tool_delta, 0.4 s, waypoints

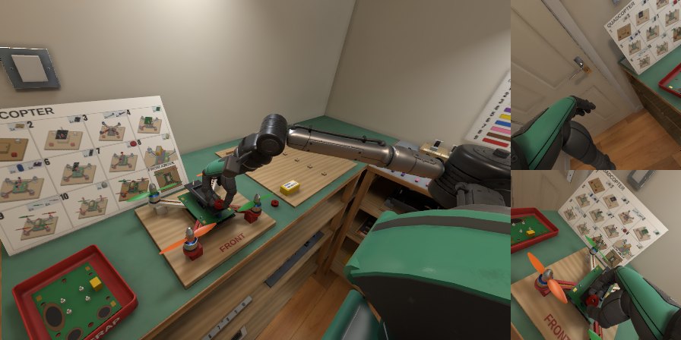R -53 336 388, 1 100 -1, -88 1 48, 16, tips 15 31 124, 24 61 125, 7 62 125, -10 43 56, -22 42 51. L -464 217 -37, -1 100 1, 71 1 -71, 96, tips 15 12 123, 21 -106 124, 4 -106 125, -13 -107 122, -28 -104 102. Base. Head -46 26. Camera 1303, 5 52 85, 99 -10 0

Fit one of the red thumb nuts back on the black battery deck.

R498502502500500597485t503520494i498489496m499491497r500500500l501499501 L500499500 B500500500 E501500
